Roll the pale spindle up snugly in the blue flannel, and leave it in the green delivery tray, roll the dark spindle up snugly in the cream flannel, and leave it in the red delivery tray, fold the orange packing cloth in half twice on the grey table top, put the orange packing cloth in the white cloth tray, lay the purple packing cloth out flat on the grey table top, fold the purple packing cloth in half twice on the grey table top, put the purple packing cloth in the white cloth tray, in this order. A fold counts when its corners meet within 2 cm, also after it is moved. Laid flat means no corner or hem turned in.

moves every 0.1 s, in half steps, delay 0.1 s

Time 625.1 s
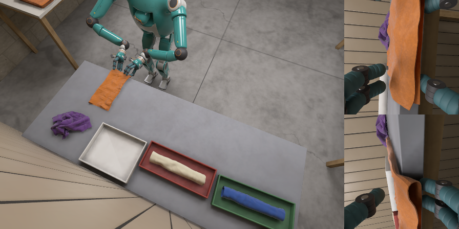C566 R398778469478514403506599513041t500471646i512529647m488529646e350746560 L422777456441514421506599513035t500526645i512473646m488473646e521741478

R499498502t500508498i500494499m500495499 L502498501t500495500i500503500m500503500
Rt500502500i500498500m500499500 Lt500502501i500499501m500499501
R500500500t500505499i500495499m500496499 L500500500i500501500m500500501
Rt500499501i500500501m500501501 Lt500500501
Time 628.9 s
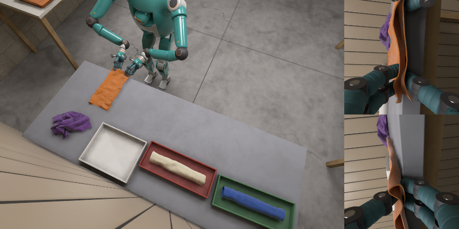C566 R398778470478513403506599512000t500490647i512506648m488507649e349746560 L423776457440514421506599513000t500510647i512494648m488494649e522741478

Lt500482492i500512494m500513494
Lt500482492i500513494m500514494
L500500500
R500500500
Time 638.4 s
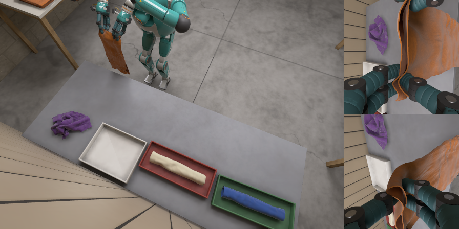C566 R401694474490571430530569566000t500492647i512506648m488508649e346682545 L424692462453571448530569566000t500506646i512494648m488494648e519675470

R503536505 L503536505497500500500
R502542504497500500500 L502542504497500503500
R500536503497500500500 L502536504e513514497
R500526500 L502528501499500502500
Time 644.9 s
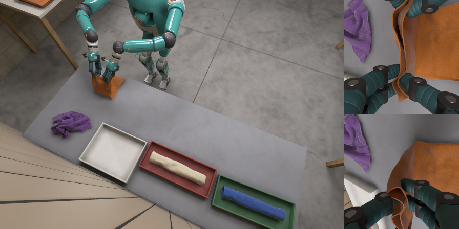C566 R378745432493576436533563571000t500492647i512506648m488507648e353708536 L401743420455576453533563570000t500506646i512494648m488494648e499703468

R510520523493500502500 L511520524495500503500
R510520523492500504500 L511520522493500502500
R511520522495500503500 L511520522493500502500
R509520520495500503500 L511522522495500503500
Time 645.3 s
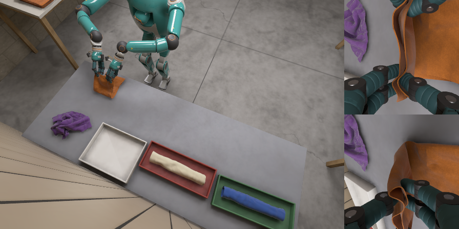C566 R380750437491572432531567567000t500492647i512506648m488507648e349713540 L404748425454572449531567567000t500506646i512494648m488494648e504706467

R508522522492500504500 L511522522493500505500
R508522522492500504500 L511520522492502504500
R510520523492500504500 L510522523492502504500
R509520520492500504500 L511522522492500504500
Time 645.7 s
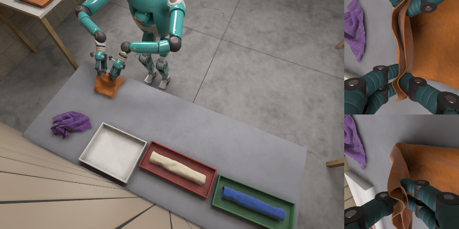C566 R382754442490568428529571564000t500492647i512506648m488507648e347717544 L406752430451568446529572563000t500506646i512494648m488494648e508710467

R509522520492500504500 L511522522492500504500e514514501
R509522520492500504500 L509520520492500504500
R510522523492502504500 L509520520492500504500
R508522522492502504500 L511522522492500504500
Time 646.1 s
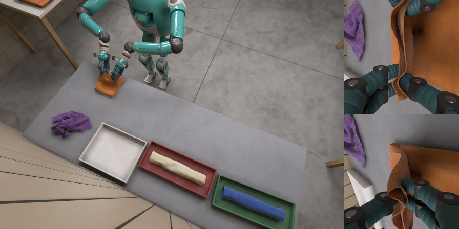C566 R385758446488564424527576559000t500492647i512506648m488507648e345721547 L408757434449563441527576559000t500506646i512494648m488494648e512713468

R508520519492500504500 L509520520492500504500
R507516516492500504500 L507518516493500502500
R506512512 L506512512496500502500
R504510508497500500500 L505510509496500502500
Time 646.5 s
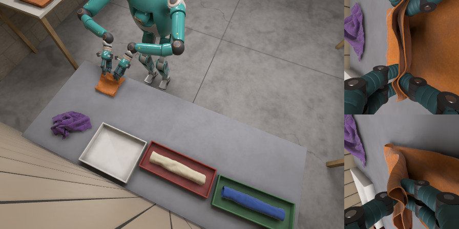C566 R386762450486559421525580555000t500492647i512506648m488507648e344726550 L410760438448559438526580555000t500506646i512494648m488494648e514718469

hold
hold
hold
R500500500499500502500 L500500500
R500502503 L500502503
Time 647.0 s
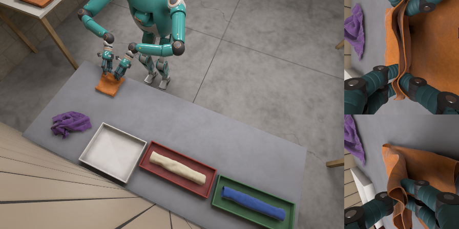C566 R387763451486558420525580554000t500492647i512506648m488507648e344727551 L410761439448558437525581553000t500506646i512494648m488494648e515720469

R502506504499500502500 L502506504499498502500
R500508503497498500500 L502508507496498502500
R502508504496498502500 L504510508496498502500
R501508506496498502500 L504508508496498502500
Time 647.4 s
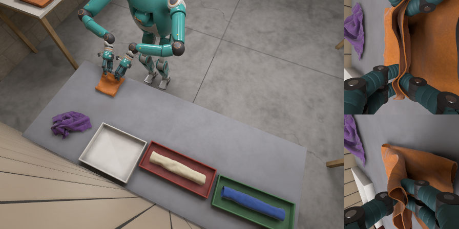C566 R387764451486557419524581553000t500492647i512506648m488507648e344728552 L410762440448556436524582553000t500506646i512494648m488494648e515721470

R502508504496500502500 L504508508496498502500
R500508503496500502500 L502510507496500502500
R502508504496498502500 L503510505496500502500
R501508506496498502500 L504508508496498502500
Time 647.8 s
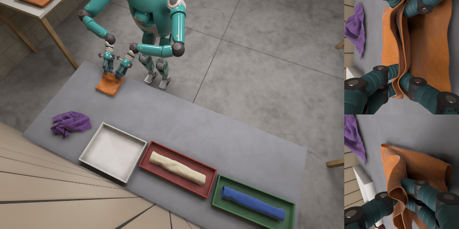C566 R387766452486554417522583551000t500492647i512506648m488507648e344730553 L411764441448554434522583550000t500506646i512494648m488494648e515724470

R501508506496498502500 L504510508496498502500
R500508503496498502500 L502510507496498502500
R500508503496500502500 L502510507e499504502
R502508504496500502500 L504508508497498500500
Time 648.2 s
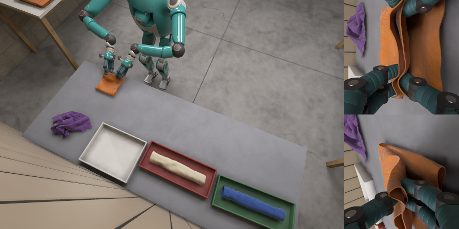C566 R388767453486551415520585548000t500492647i512506648m488507648e344732555 L412766443448551432520585548000t500506646i512494648m488494648e515727471

R501508506496498502500 L504508508496498502500
R501510506496498502500 L504510508496498502500
R499508504496498502500 L503508505496498502500
R502508504496498502500 L503510505496498502500
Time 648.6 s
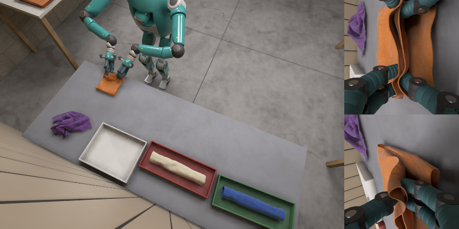C566 R388769454486549414519587546000t500492647i512506648m488507648e344734556 L412768444448549430519587546000t500506646i512494648m488494648e515728472

R500508503496500502500 L504510508496500502500
R500506503497500500500 L502508507497500500500
R500504503497500500500
Rt500511495i500491496 L502502501
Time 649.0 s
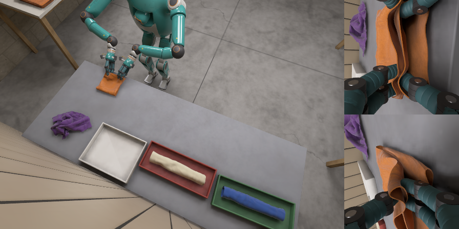C566 R388771455487546412517588544000t500492647i512506648m488507648e344736558 L413770446448546428518588544000t500506646i512494648m488494648e515731473

R500500500t500510496
hold
hold
R498498499
L501498498
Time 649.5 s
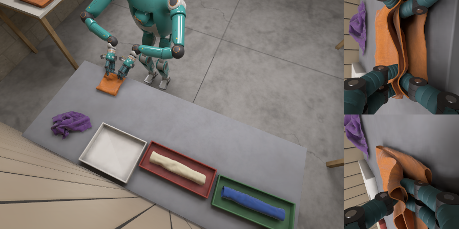C566 R388771455487546412517589543000t500492647i512506648m488507648e344736558 L413770446448546428518588544000t500506646i512494648m488494648e515731473

R498496499t500507497i500495497m500494497 L500496497t500489494i500509495m500509495
R497496497t500503498i500498498m500498498 L500494497t500497497i500504497m500503497
R497494497t500494499i500507499m500506498 L500494497t500508499i500494499m500494499
R498494496t500499499i500502499m500500498 L500492497t500504500i500498499m500498499
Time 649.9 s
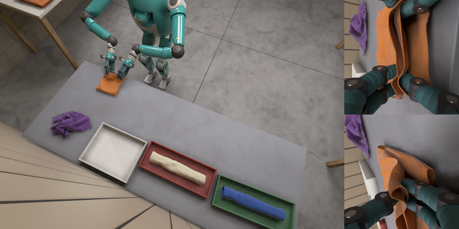C566 R388770454487546412517589543000t500492646i512507647m488508648e344736558 L413769445448547428518588544000t500507645i512493647m488493647e515731473

R500494497t500492499i500509499m500507499 L498492499t500510500i500491499m500491500
R501496498t500496500i500504500m500503500 L498494499499500502500t500505500i500495500m500495500
R500496500t500494500i500506500m500506500 L498496499t500506500i500494500m500494500
L498498499t500502500
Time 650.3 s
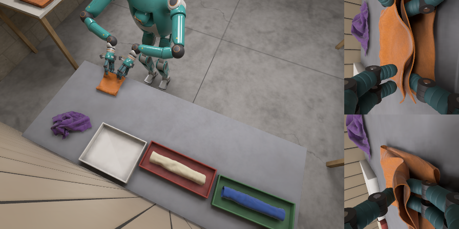C566 R388769454486546412517589543009t500486645i512513646m488512646e344735557 L413768445448546428517588544011t500515645i512487646m488487646e515730473

L498498499
R500500500
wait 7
L502500501
R503500503 L502500504
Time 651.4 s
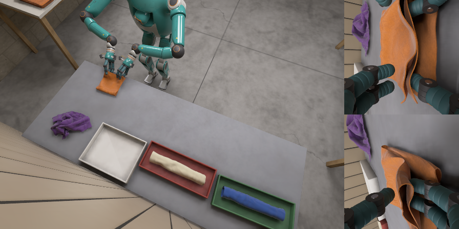C566 R388769454487546412517589543016t500483646i512516647m488516646e344735557 L412768445448546428517588544016t500517645i512484646m488484646e515730472

R503500505 L503500505
R505500509 L504500508
R504500511 L505500509
R504500511 L505500509
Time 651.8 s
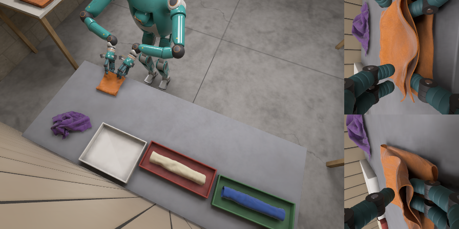C566 R388769455487546412517589543016t500483646i512516647m488516646e343735558 L413768446448546428517588544016t500517645i512484646m488484646e515730473

R504500511 L505498509
R504498511 L506498512e501494498
R505498509 L507500511
R505500509 L505500509
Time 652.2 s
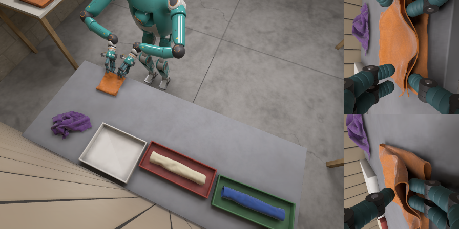C566 R390768458487546412517589543016t500483646i512516647m488516646e343735559 L414767449448546428517588544016t500517645i512484646m488484646e516730473

R507502511 L504502511
R504500511 L504500511
R504498511 L504500511
R504500511 L505498509
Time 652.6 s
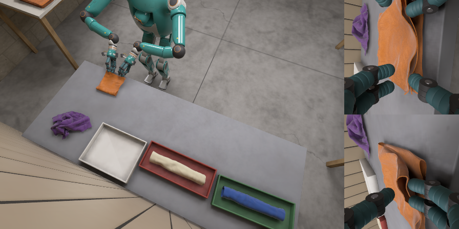C566 R391768460487546412517589543016t500483646i512516647m488516646e343736560 L415768451448546428517588544016t500517645i512484646m488484646e516730473

R507500511 L505498509
R507500511 L505498509
R505498509 L504500511
R504500511 L504500511
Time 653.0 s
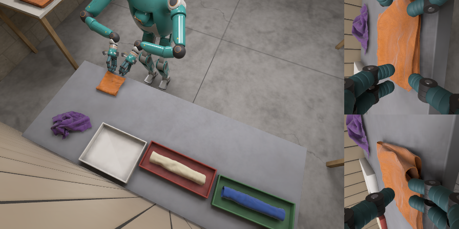C566 R392768462487546412517588543016t500483646i512516647m488516646e343736560 L416767453448546428517588544016t500517645i512484646m488484646e517731473

R504500511 L504500511
R504498511 L504500511
R505498509 L505500509
R505500509 L507500511
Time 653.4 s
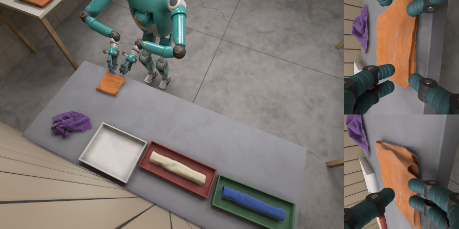C566 R393768465487546412517589543016t500483646i512516647m488516646e342737561 L417767455448546428517588544016t500517645i512484646m488484646e517732473

R507500511 L507498511
R504500511 L504498511
R504500511 L504500511
R504500511 L504500511e498496499
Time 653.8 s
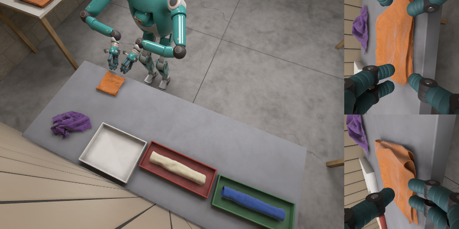C566 R394768467487546412517589543016t500483646i512516647m488516646e342737562 L418767458448546428517588544016t500517645i512484646m488484646e518732474

R504500508 L504500508
R502500507 L503498505
R502500504
hold
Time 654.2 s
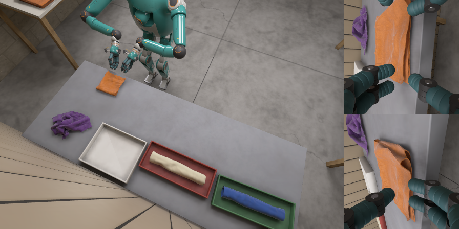C566 R395768468487546412517588543016t500483646i512516647m488516646e342737563 L419767459448546428517588544016t500517645i512484646m488484646e518732474

hold
R500496497503500500500t500501500 L500498497503500497500t500499500
R499494494507502498500 L498494493507500495500t500496499i500503499m500503499
R496492492511504496500t500504498i500497499m500498499 L497490487512500494500t500499500i500501500m500501500
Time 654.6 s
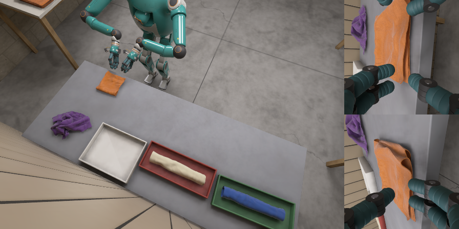C566 R395767468487547413517588544015t500483646i512516647m488516646e342737562 L419767459449548428518587545015t500516645i512484646m488484646e518732473

R496490489515504494500t500503500i500497500m500497500 L497488482516502493500t500495498i500504499m500504499
R494488485518506494500t500502500i500498500m500498500 L496486479519502489500t500500501i500499500m500499500
R494488482518506494500t500505498i500496499m500496499 L496486476521502486500t500496499i500502499m500502499
R495490481521506494500t500500501i500500501m500501500 L495488478523502488500t500500501i500501501m500501501
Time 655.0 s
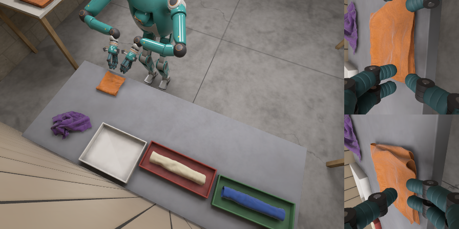C566 R394766466485555418522583552010t500486645i512514646m488514646e343733558 L419765456451557434523581553010t500513644i512486646m488486646e518726471

R495492481521506494500t500504499i500497499m500497499 L495492478523502488500t500499499i500501500m500501500
R494494479519504492500t500500502i500499501m500499501 L496498479522502489500t500494498i500504499m500505499e492468491
R492498478520502491500t500502499i500497499m500498500 L497500482518500491500t500501500i500499500m500499500
R492500478520500491500t500507497i500494498m500495498 L498502483515500491500t500497499i500503499m500503499
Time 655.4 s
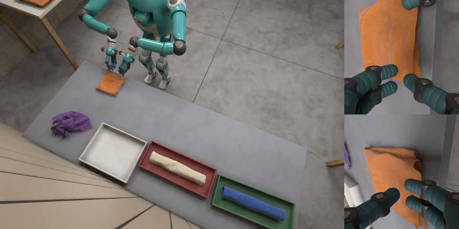C566 R392764462486569429529572563005t500489645i512511646m488512646e344728552 L418763451456572447531568567004t500510644i512488645m488489645e517719469

R493498477519498492500t500499500i500500501m500499500 L495504483515500494500t500503502i500501501m500500501
R492500475519498492500i500501501 L495506483515500494500t500499500i500501500m500501500
R492498475518500491500 L497508485516500493500t500494498i500504499m500505499
R493498477516500493500t500498501i500501500m500501501 L497508485513500493500t500499500i500500501m500501500
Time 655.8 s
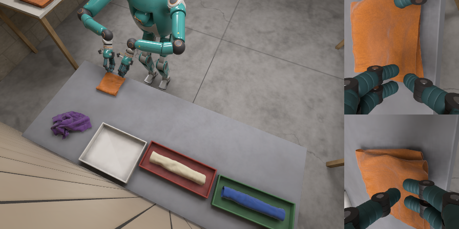C566 R391765457490578438533561572003t500490644i512510646m488510646e346724548 L417764448460579454534559573005t500511645i512489646m488489646e515716469

R494500479513500493500 L497510487512500494500t500497499i500503499m500503499
R495500483509500495500 L498508493508500496500t500505502i500499501m500498501
R498502490508500496500 L498506496505500497500i500499501
R499500494
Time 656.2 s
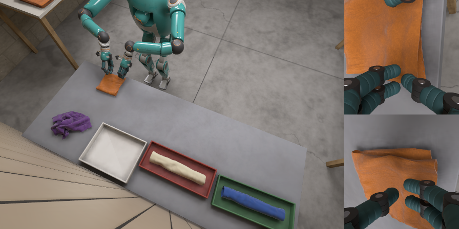C566 R389765453495584446536552578006t500488645i512511646m488511647e349721544 L417766445463585461536551578000t500508644i512491645m488491645e513716468

hold
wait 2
L501502498
R498502499
R498504496 L501504498
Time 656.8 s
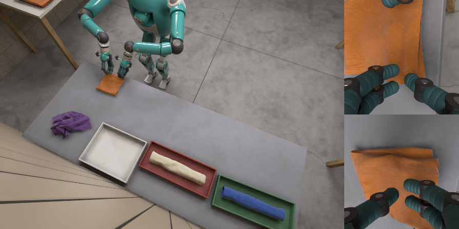C566 R389764452495585448536550579006t500488645i512511646m488511647e349721543 L416767445464585462537550578005t500512645i512489647m488490646e512716468

R498504493 L502506501
R496506492 L502508501502500501500
R496506492 L502508501
R498506490 L501508498
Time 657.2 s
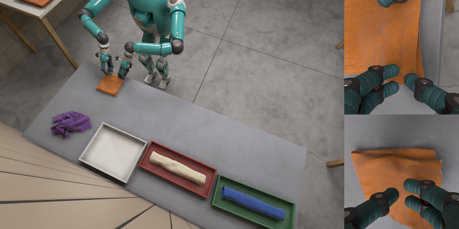C566 R389765451495585448536550579006t500488645i512511646m488511647e350721542 L417768445464585463537550579005t500512645i512489647m488490646e512716468

R498506490 L500508500
R498504490 L500508500
R496504492 L502506501
R498504493 L502506501
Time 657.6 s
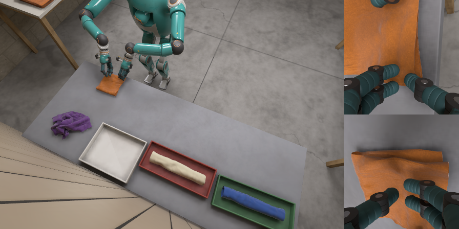C566 R388767449495585448536550579006t500488645i512511646m488511647e351721542 L417769445464585463536550579005t500512645i512489647m488490646e513717469

R499504494 L502506501
R498502496
hold
hold
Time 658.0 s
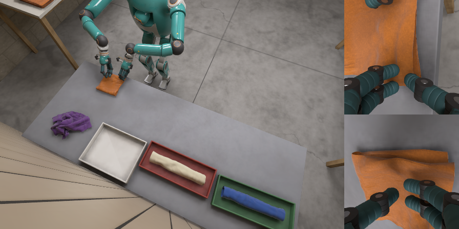C566 R388767448495585448536550579006t500488645i512511646m488511647e351722541 L417771445463585463536550579005t500512645i512489647m488490646e513718469

hold
hold
L498502499t500501501
hold
hold
L500502500
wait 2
Lt500502501
hold
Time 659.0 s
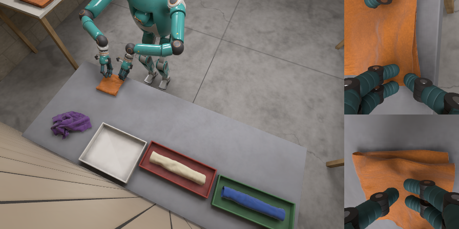C566 R387767448495585448536550579006t500488645i512511646m488511647e351722541 L417771445464585463536550579005t500511645i512489647m488490646e513718469

L498502499
Lt500503501
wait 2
L500500500
R500498500 L500494500
R500496500 L498488499t500503501
R500494500 L497482497
R500494500 L497482497t500500499
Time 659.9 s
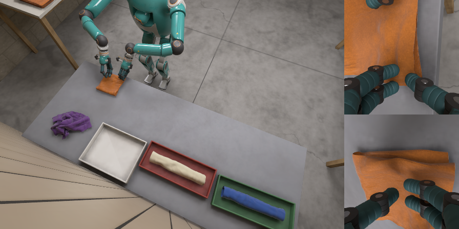C566 R387767448495585448536550579006t500488645i512511646m488511647e351721541 L417770445464585463536550579007t500513646i512489647m488490646e513717469

R500494500 L495484496t500498500
R500496500 L491488492t500498500
R500496500 L485490490t500499500
R500496500 L482492488
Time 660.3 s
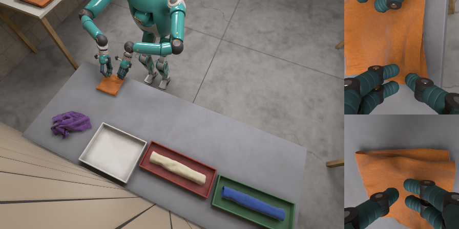C566 R388766448495585448536550579006t500488645i512511646m488511647e351721541 L416766444463585463536550579006t500513646i512489647m488490646e512716468

L479494485
R500498500 L477496484
L477496484
L480498486
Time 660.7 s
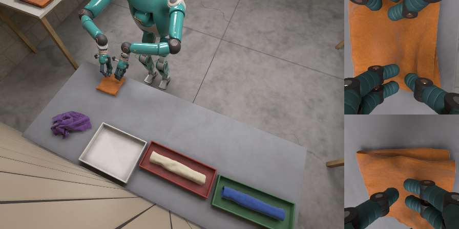C566 R388765448495585448536550579006t500488645i512511646m488511647e351721541 L411765441464585463536550579006t500512646i512489647m488490646e507715468

L486500489
L492500494
hold
hold
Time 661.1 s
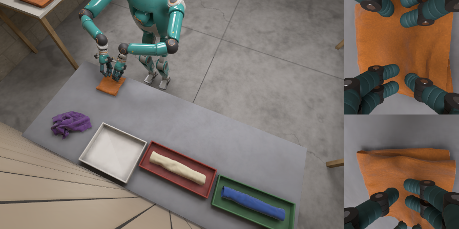C566 R387765448495585448536550579006t500488645i512511646m488511647e351720541 L408765439464585463536550579006t500512646i512489647m488490646e504715469

hold
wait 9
R498504499 L498506499
R498510496 L498510496
R498514496 L498512496
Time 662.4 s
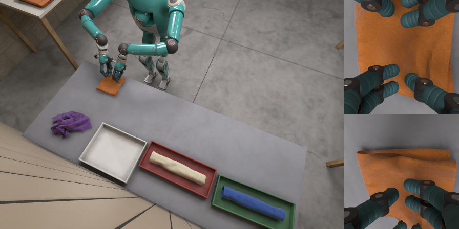C566 R387766448495585448536550579006t500488645i512511646m488511647e351721541 L408765439463585463536550579006t500512646i512489647m488490646e504716469

R500514497500502500500 L498510496497502500500
R500514497 L498512496
R498512496 L498512496500500500500
R498512496 L498510496
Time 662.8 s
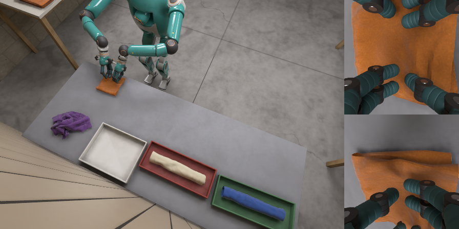C566 R387769447495585448537550578006t500488645i512511646m488511647e352722541 L408768438463585462537551578006t500512646i512489647m488490646e503717469

R500512497 L497510497
L498506499
hold
hold
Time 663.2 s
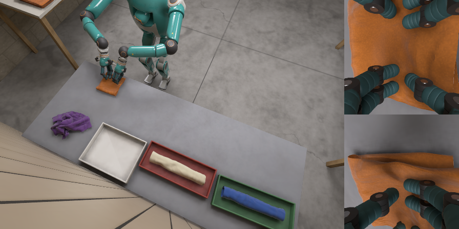C566 R387770446495585448537550578006t500488645i512511646m488511647e352723540 L407770437463585463537550578006t500512646i512489647m488490646e503718469

R498500499 L500500500
R500502497 L498502499
hold
R501504498 L498502499
L498502499
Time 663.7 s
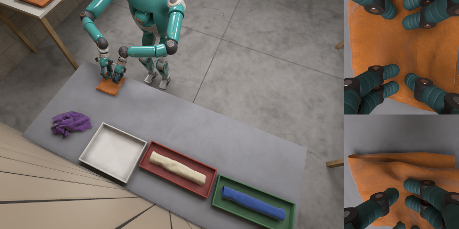C566 R387771446495585448537550578006t500488645i512511646m488511647e353723540 L407770437463585463537550578006t500512646i512489647m488490646e502718469

R498504499
L500502500
R500502497 L500504497
R501502498
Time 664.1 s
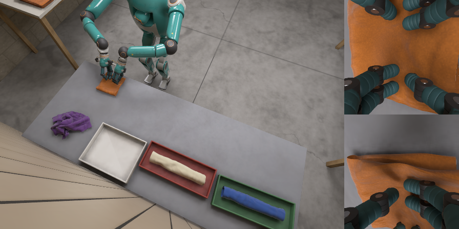C566 R387771446495585448537550578006t500488645i512511646m488511647e353723540 L407770437463585463537550578006t500512646i512489647m488490646e502718470

hold
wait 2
R498502499
L500502500
R501502498
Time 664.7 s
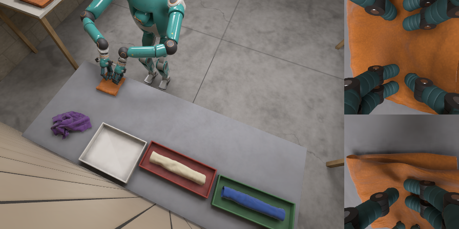C566 R387772445495585448537550578006t500488645i512511646m488511647e353724540 L407770437463585463537550578006t500512646i512489647m488490646e502718470

R501502498 L498502499
R500504497 L498502499
hold
R498504499
